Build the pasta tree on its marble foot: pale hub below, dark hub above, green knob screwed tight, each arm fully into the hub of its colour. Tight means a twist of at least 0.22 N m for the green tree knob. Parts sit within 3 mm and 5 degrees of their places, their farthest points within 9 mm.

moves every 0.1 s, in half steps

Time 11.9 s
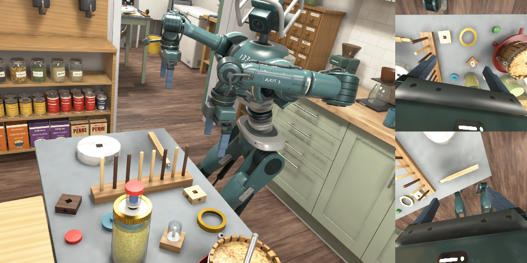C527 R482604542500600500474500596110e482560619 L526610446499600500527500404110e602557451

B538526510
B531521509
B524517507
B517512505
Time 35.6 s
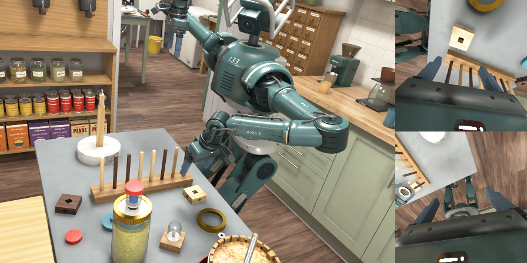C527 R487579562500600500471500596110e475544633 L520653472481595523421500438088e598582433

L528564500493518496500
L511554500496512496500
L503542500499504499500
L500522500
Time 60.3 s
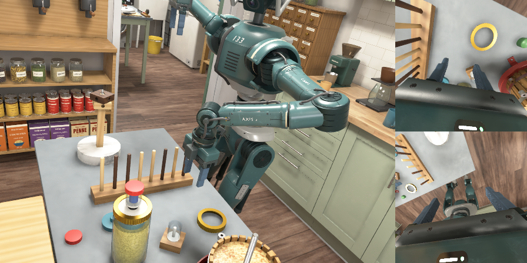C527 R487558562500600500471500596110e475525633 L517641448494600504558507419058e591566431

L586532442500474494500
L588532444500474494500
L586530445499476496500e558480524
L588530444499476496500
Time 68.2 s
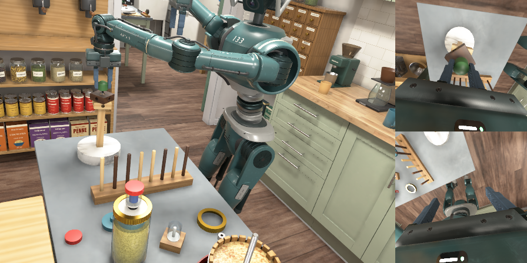C527 R487558562500600500471500596110e476525633 L430608520500600500593500537033e498561487

L499510499
L500512500
hold
hold
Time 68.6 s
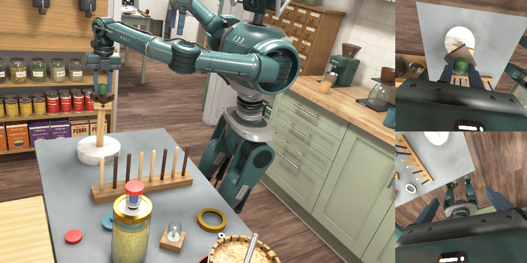C527 R487558562500600500471500596110e476525633 L430610520500600500593500537033e498562487

hold
L500504500
L500508500
hold
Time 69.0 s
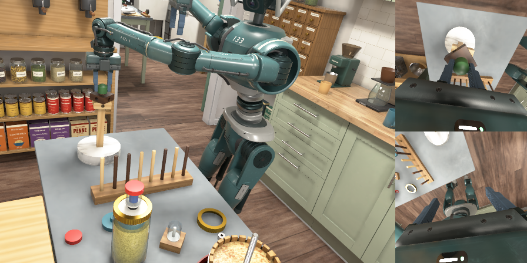C527 R487558562500600500471500596110e476525633 L430611520499600500593501537033e498562487

L501506501
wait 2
L501506501500528497500
L501506501500558497500
L501506501501582499500
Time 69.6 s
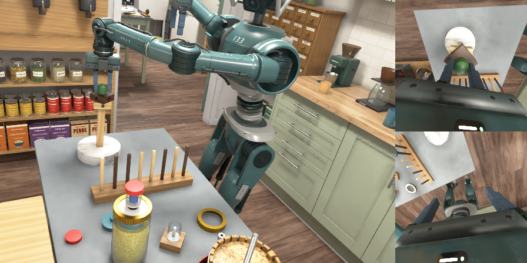C527 R487558562500600500471500596110e476525633 L430611520499600500599501517033e498562487

L501506501501598499500e501496499
L501506501501606499500
L500506500501606499500
L500506500501608499500
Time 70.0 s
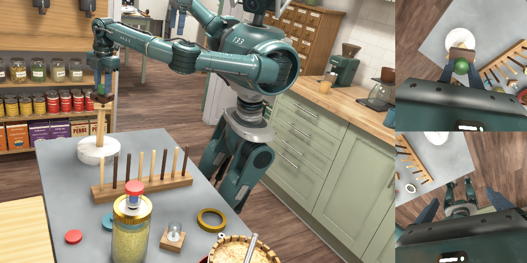C527 R487558562500600500471500596110e476525633 L430611520500600500583500444033e498562487

L500506500500610500500
L501506501501610501500e500498494
L500506503503608500500
R500500500 L499506501503608500500
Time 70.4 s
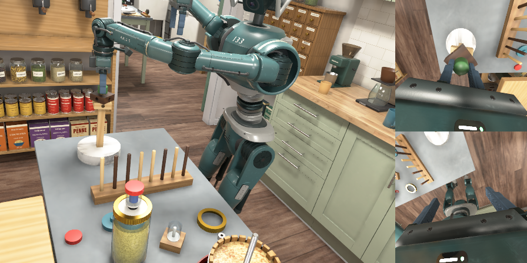C527 R487558561500600500471500596110e476525633 L431611520500600499525499403033e498562487

L500506503503610500500
L500506503503608500500e503498494
L500506503504608499500
L500506503503608497500
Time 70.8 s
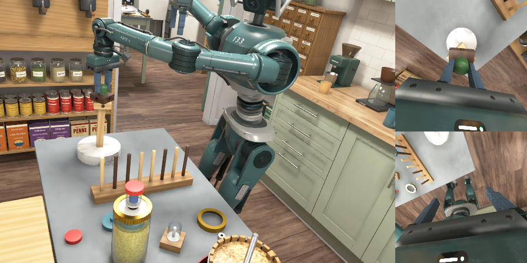C527 R487558561500600500471500596110e476525633 L430611520499600499447499415033e498561487

L500506503503608497500
L501506501503606497500
L503506503503610497500e503500497
L503506503503610497500
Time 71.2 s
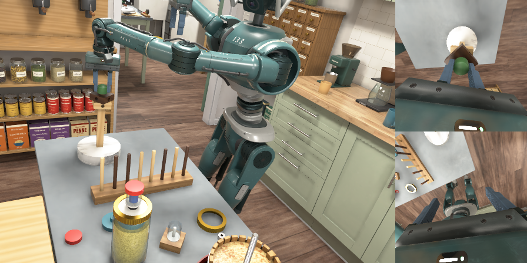C527 R487558562500600500471500596110e476525633 L430611520499600499400499491033e498562487

L501506501501608499500
L501506501501608499500
L501506501501608499500e499500499
L501506501501608499500
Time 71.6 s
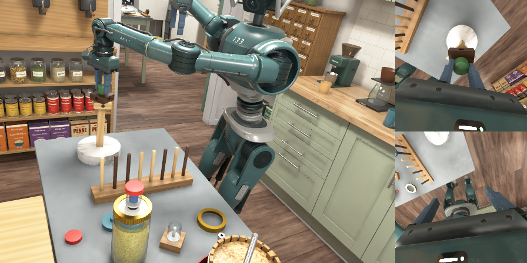C527 R487558562500600500471500596110e476524633 L430611520500600500419500558033e498562487

L501506501501608499500
L500506503503606500500
L499504501503604500500
L499504501503588500500e503498497
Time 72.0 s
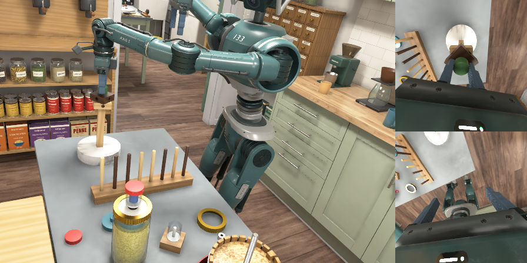C527 R487558562500600500471500596110e475524633 L430611520500600499496501600033e498562487

L500504503503568500500
L500504503503538500500
L500504503504514499500
hold
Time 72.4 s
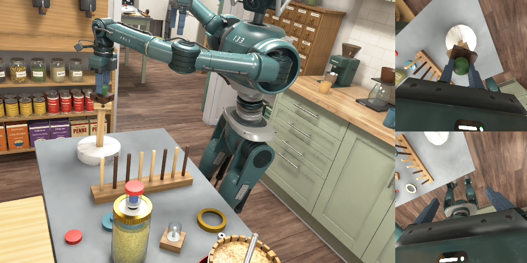C527 R487558561500600500471500596110e476524633 L430611520500600499528501596033e498562487

hold
L500500500500500500500
hold
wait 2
L500500500500500500511
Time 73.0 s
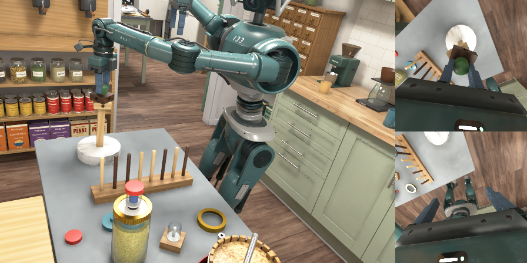C527 R487558562500600500471500596110e475524633 L430611520500600499529501596033e498562487

hold
hold
hold
L500500500500498500500
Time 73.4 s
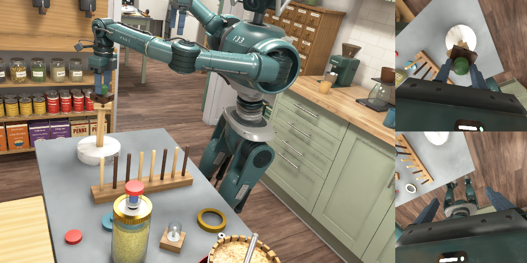C527 R487558562500600500471500596110e475524633 L430611520500600499529501596044e498562487

L500498500503486500500
L501498501503470500500
L501498501501442499500
L500498500500414500500
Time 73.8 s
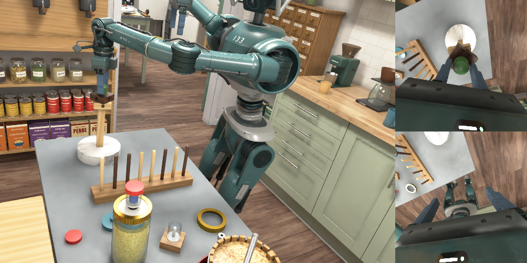C527 R487558561500600500471500596110e475524633 L431611520500600500504500600044e498562487

L499500501500400500500
L500500500500396500500e501496499
L500500500500394500500
L500500500500396500500
